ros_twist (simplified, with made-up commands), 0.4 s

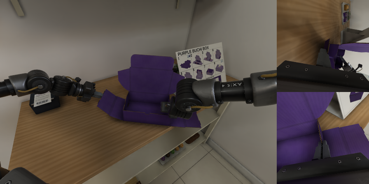R 619 65 45, 67 21 -71, 28 -96 -3, 2. L 537 417 76, 63 -51 -59, 18 -63 75, 0. Base. Head 23 37. Camera 130 34 505, 73 31 -61, 39 -92 0

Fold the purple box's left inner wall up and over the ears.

right_twist: {linear: {x: -0.001, y: 0.002, z: -0.001}, angular: {x: -0.03, y: -0.01, z: 0.00}}
right_gripper: {position: 0.000}
left_twist: {linear: {x: 0.004, y: -0.015, z: 0.012}, angular: {x: -0.05, y: 0.00, z: 0.00}}
left_gripper: {position: 0.000}
cmd_vel: {linear: {x: 0.000, y: 0.000}, angular: {z: 0.000}}
head: {pan: 0.00, tilt: 0.00}
